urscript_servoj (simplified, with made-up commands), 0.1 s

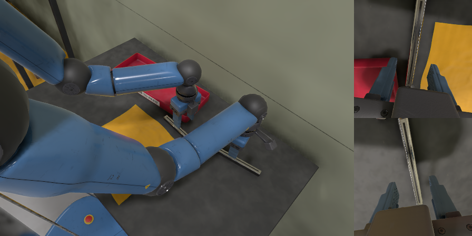R joints -1 24 68 2 -86 -108, 603 -196 96, 10 3 -99, 94 33 10, 52. L joints -26 24 67 0 -91 -63, 532 0 92, 0 0 -100, -100 -3 0, 52. Torso joints 816. Base. Camera 140 -423 821, 40 47 -78, 79 -61 4
right: servoj([-0.0228, 0.4220, 1.1825, 0.0326, -1.5048, -1.8864])
right: rq_move(114)
left: servoj([-0.4473, 0.4217, 1.1755, -0.0060, -1.5953, -1.0952])
left: rq_move(114)
set_torso([0.816])
set_base([0.000, 0.000, 0.0000])

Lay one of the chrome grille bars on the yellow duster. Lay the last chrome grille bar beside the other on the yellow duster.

right: servoj([-0.0170, 0.4290, 1.1447, 0.0333, -1.4747, -1.8932])
left: servoj([-0.4395, 0.4252, 1.1434, 0.0065, -1.5683, -1.0941])
set_base([0.000, 0.000, 0.0001])
